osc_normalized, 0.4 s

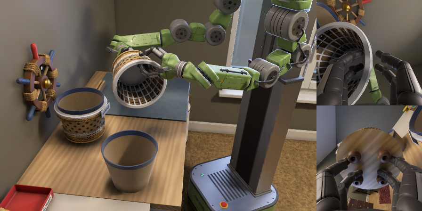R 602 -92 1084, 9 99 -5, 46 -8 -89, 80, tips 17 -48 147, 18 49 146, -18 27 145, -18 -24 145. L 587 50 1169, 56 -83 -3, -20 -17 96, 27, tips 18 22 147, 18 -21 146, -18 -21 146, -18 22 146. Base. Camera 933 1034 1613, -32 -79 -53, -93 37 2

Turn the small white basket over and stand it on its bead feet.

[0.000, 0.000, 0.000, 0.000, 0.000, 0.000, -0.03, 0.000, 0.000, 0.000, -0.006, 0.000, 0.000, -0.006, 0.006, 0.001, -0.006, -0.007, 0.006, -0.005, -0.003, 0.000, 0.000, 0.000, 0.000, 0.65, 0.000, -0.022, -0.001, 0.000, 0.027, -0.001, 0.000, 0.027, -0.001, 0.000, -0.027, -0.001, 0.000, 0.000, 0.000]
